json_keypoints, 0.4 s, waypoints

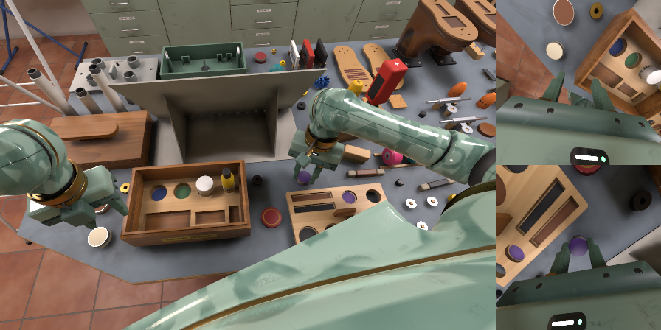R 322 -281 26, -13 15 -98, 74 68 0, 33. L 373 158 122, -2 1 -100, 2 -100 -1, 51. Base. Head -25 60. Camera 123 -28 570, 46 -21 -86, -42 -91 0
{"right": {"points": [337.7, -299.6, 143.2, 302.4, -299.3, 25.5, 341.1, -263.6, 25.8]}, "left": {"points": [375.0, 157.3, 242.3, 373.4, 122.8, 122.1, 372.3, 193.5, 122.6]}, "base": [0.0, 0.0, 0.000], "head": [-0.432, 1.039]}

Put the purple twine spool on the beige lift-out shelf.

{"right": {"points": [342.0, -331.3, 286.5, 309.0, -329.0, 168.8, 343.5, -297.4, 169.1]}, "left": {"points": [375.0, 157.2, 242.1, 373.5, 122.7, 121.9, 372.4, 193.4, 122.4]}, "base": [0.1, 0.1, 0.000]}
